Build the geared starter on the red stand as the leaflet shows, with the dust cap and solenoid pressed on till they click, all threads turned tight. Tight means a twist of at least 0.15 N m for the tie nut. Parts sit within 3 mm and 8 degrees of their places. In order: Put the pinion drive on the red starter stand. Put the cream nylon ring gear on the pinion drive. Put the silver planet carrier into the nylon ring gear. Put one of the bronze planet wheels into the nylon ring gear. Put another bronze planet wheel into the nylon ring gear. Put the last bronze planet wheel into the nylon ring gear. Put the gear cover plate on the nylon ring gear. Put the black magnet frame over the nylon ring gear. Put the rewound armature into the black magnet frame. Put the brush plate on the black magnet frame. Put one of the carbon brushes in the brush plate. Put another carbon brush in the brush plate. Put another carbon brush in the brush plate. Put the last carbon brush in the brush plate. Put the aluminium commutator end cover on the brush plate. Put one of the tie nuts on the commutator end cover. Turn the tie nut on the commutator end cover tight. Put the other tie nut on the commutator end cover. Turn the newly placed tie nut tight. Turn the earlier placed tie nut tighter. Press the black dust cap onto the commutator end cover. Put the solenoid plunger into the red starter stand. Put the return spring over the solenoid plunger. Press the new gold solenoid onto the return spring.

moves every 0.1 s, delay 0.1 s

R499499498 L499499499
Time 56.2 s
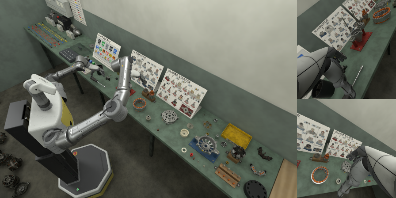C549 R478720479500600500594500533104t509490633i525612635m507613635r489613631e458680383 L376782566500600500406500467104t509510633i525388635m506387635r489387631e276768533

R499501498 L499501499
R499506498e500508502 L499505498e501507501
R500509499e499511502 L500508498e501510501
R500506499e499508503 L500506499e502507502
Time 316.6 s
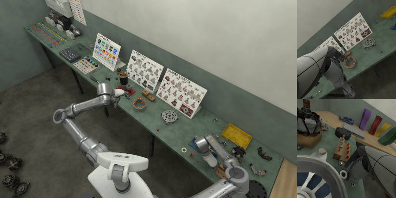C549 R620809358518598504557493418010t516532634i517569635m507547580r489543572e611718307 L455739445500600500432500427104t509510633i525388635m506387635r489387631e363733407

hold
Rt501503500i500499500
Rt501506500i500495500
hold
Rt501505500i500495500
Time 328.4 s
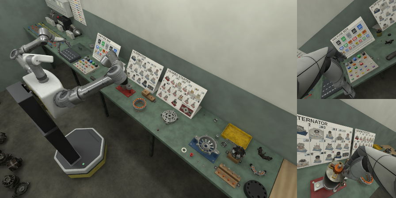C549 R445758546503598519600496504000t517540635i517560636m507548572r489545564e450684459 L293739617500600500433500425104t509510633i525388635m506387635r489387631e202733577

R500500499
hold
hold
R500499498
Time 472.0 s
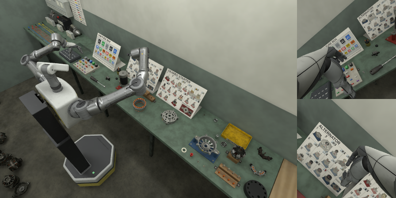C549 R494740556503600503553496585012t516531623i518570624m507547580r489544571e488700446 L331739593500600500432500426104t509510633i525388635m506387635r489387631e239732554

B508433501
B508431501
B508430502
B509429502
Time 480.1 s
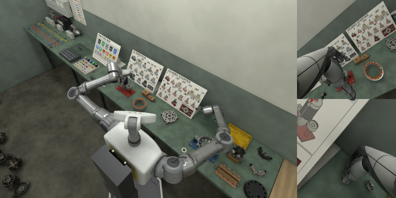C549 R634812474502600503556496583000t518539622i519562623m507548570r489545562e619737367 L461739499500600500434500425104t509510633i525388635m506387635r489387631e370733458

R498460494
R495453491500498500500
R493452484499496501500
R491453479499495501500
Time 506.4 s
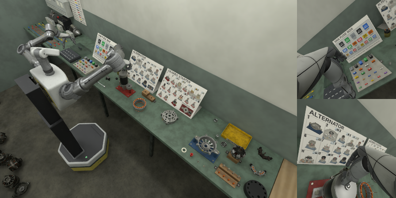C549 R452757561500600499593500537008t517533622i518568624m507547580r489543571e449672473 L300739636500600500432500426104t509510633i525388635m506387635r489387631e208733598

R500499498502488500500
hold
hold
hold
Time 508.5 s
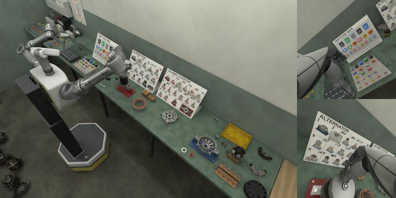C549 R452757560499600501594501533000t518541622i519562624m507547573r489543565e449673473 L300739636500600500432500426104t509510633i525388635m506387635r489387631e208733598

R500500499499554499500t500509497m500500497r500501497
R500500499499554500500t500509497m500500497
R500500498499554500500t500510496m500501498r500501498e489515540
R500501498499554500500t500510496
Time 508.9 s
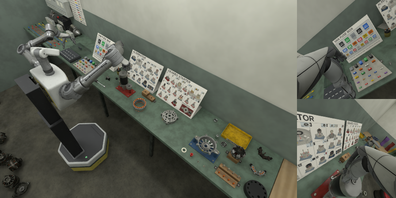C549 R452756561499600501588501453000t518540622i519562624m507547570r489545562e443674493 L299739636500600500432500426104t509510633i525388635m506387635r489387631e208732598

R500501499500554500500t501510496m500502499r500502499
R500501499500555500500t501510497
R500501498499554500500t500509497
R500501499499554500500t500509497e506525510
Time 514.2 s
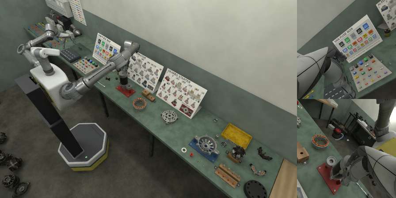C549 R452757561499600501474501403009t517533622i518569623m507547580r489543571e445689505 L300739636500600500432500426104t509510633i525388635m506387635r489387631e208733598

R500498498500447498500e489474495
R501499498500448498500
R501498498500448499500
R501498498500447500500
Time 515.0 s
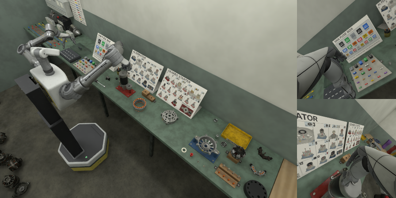C549 R452757561500600499597500477009t517533622i518569623m507547580r489543571e444672489 L300739636500600500432500426104t509510633i525388635m506387635r489387631e208732598

R500499498501447500500
R500499498501450500500e516510452
R500498498502467500500
hold
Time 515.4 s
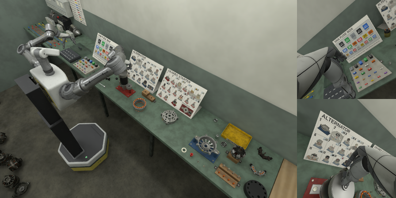C549 R452757561500600498585501553009t517533622i518569623m507547580r489543571e451674468 L300739636500600500432500426104t509510633i525388635m506387635r489387631e208733598

R499499500501498501500
hold
hold
R500500497
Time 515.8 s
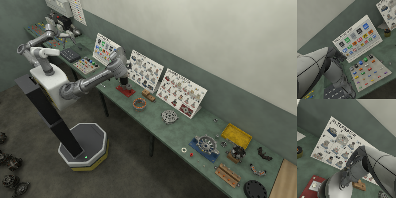C549 R452756561500600499579500562009t517533622i518569623m507547580r489543571e452675465 L299739636500600500432500426104t509510633i525388635m506387635r489387631e208733598

R500501497t500502500
Rt501505500i501496500
R500500499
Rt501505500i500496500
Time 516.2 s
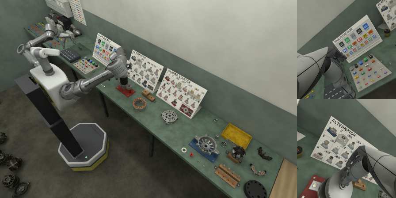C549 R452757560500600500579500562007t517535622i518568623m507547580r489543571e452675465 L300739636500600500432500426104t509510633i525388635m506387635r489387631e208733598

Rt501505500i500496500
Rt501505500i500496500
Rt500499500i500496500
Rt500502499i500499499
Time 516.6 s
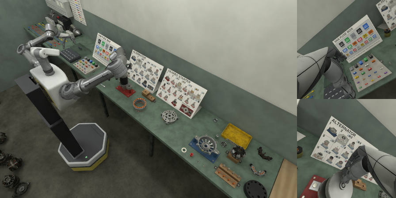C549 R452757561500600500579500562000t518540623i519564624m507547580r489543571e452675465 L300739636500600500432500426104t509510633i525388635m506387635r489387631e208733598

Rt501506498i501495498m500500499r500500499
Rt501510496i501492496m500500496r500500497
R500499498500503500500t501511496i501491496
R500499499500522500500t501511496i502491496m500500497r500500497
R500499499500543500500t501511496m500500497r500500497
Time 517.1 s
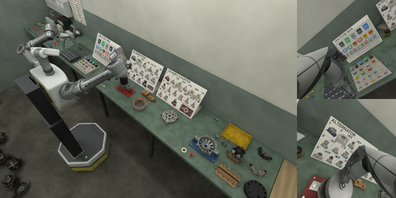C549 R452757561500600500580500560000t518540622i519563623m507547576r489543568e452675465 L300739636500600500432500426104t509510633i525388635m506387635r489387631e208733598

R500500499500553500500t501511496m500500497r500500497e482491552
R500500499500554499500t501511496m500500497r500500497
R500500499499555499500t501511496m500500497r500501497
R500500499499555500500
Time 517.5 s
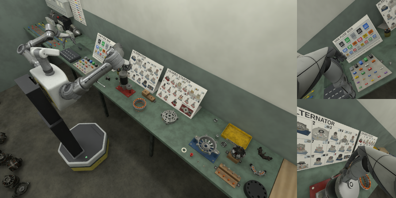C549 R452757561499600501600501492000t518540623i519562623m507547573r489543565e445672484 L299739636500600500432500426104t509510633i525388635m506387635r489387631e208733598

R500500499499554500500t501510496m500500497r500501498e489514540
R501500498499554500500
R500501498499554500500t501510496m500501498r500501498
R500501498499554500500
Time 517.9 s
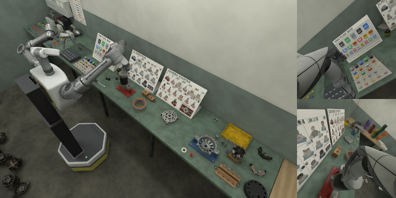C549 R452757561500600501562501422000t518541622i520562623m507547569r489545562e441677500 L300739636500600500432500426104t509510633i525388635m506387635r489387631e208732598

R501501498500554500500
R501501498500555500500t501510496m500501499r499501499e506524509
R500500498500555501500
R500500498500554501500
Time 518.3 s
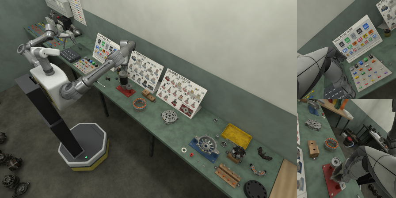C549 R452757561501600500485500401000t518541622i520562623m507548568r489546560e443687506 L300739636500600500432500426104t509510633i525388635m506387635r489387631e208733598

R501501497500554501500
R501501497501554500500
R500501497501554500500e518503467
R500501497501555501500
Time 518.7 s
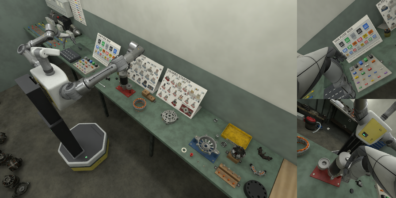C549 R452757561501600500412501452000t518541622i520562623m507549568r488546560e452693495 L300739636500600500432500426104t509510633i525388635m506387635r489387631e208733597

R500500497501555502500
R500500497501555501500e513491450
R500500497501555501500
R500500497502555500500
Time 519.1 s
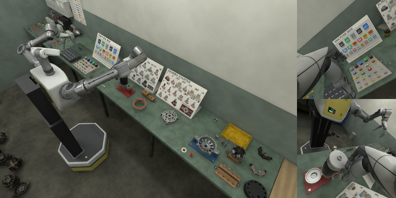C549 R452757561501600498403501522000t518541622i520561623m507549568r488546560e456690479 L300739636500600500432500426104t509510633i525388635m506387635r489387631e208733597

R500500498502555500500e497480455
R500500497502554500500e493479463
R499501497502553500500e491480472
R499501498502550500500
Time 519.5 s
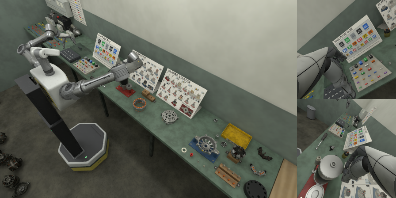C549 R452757561500600498450502587000t518541622i520562623m507549568r488546560e455681460 L300739636500600500432500426104t509510633i525388635m506387635r489387631e208733598

R499500499502532500500
R499500499501512500500t501508498i500494498
Rt500503499i500498499
Rt500499500i501500500
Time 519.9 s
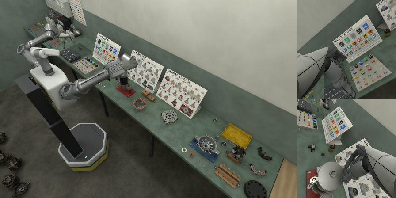C549 R452757561500600500497500600000t518541622i519562623m507549568r488546560e449671457 L299739636500600500432500426104t509510633i525388635m506387635r489387631e208733598

Ri501501500
Rt500499500
Ri500501500
Rt500498499i500503499
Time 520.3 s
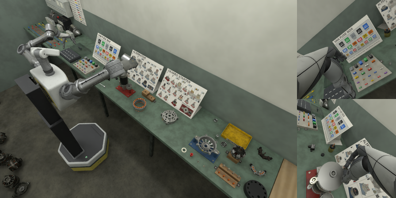C549 R452757561500600500497500600002t518539622i520564623m507549568r488546560e449671458 L300739636500600500432500426104t509510633i525388635m506387635r489387631e208733598

Rt499496499i499504499
Ri499503500
Rt499497501m500499504r500499504
Rm500499506r501497507
Ri500501501m500500506r501497507
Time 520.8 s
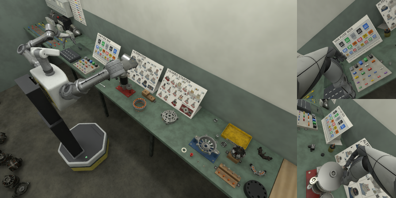C549 R452757561500600500497500600007t517534622i519567623m507548570r489545562e449671458 L300739636500600500432500426104t509510633i525388635m506387635r489387631e208733598

Rt500499500m500500506r500499506
Ri499501500m500499506r500500504
Rm500499505r500500503
R500499499500499500500m500500502
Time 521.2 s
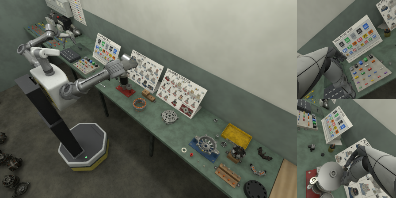C549 R452757561500600500497500600008t517534622i519568624m507548577r489543569e449671458 L300739636500600500432500426104t509510633i525388635m506387635r489387631e208733598

R499498499500493500500m500500501r500500501
R499497499500485500500m500500501
R500498498500470500500
R501499498500455500500
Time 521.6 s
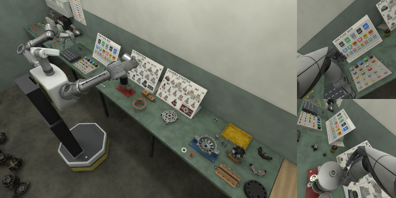C549 R452757561500600500485500599009t517533622i518569623m507547579r489543571e451675457 L299739636500600500432500426104t509510633i525388635m506387635r489387631e208733598

R501500499501449501500
R500500500501447501500
R499500500500447501500
R498499500499447500500
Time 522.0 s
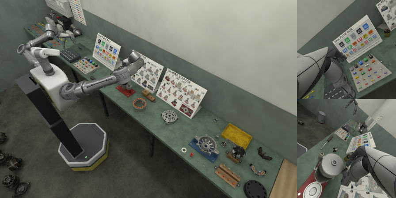C549 R452757561500600501417500556009t517533622i518569623m507547580r489543571e459692470 L300739636500600500432500426104t509510633i525388635m506387635r489387631e208733598

R498499499499447500500
R498499499499447500500e487509556
R498500499499448499500
R498500499499448499500
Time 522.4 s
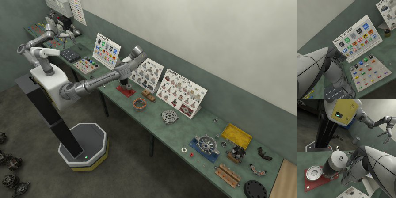C549 R452756561499600502402500479009t517533622i518569623m507547580r489543571e455696491 L300739636500600500432500426104t509510633i525388635m506387635r489387631e208733597

R499500499498447499500
R499499499499447498500e477489536
R499498499499447498500e476479528
R499498498499447498500e477474520
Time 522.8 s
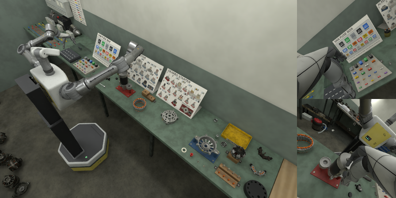C549 R452757561499600502447501415009t517533622i518569623m507547580r489543571e447692504 L300739636500600500432500426104t509510633i525388635m506387635r489387631e208733598

R499498498499447498500e479471512
R500499497499448498500
R501498498500448499500e490476495
R501498498500447499500
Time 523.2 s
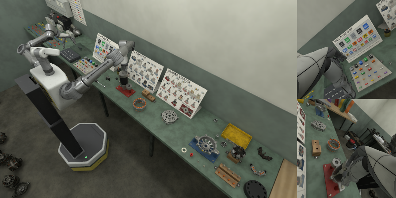C549 R451757561499600500524500403009t517533622i518569623m507547580r489543571e441680504 L299739636500600500432500426104t509510633i525388635m506387635r489387631e208732598

R500498498500447499500
R500499498500448499500
R501499498501447499500
R501498498501447500500
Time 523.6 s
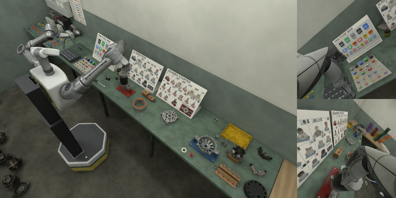C549 R452757561499600499586500449009t517533622i518569623m507547580r489543571e442673493 L299739636500600500432500426104t509510633i525388635m506387635r489387631e208732598

R500498498501447500500
R500499498501448500500
R500499498501447500500
R500499499502449500500e516511452
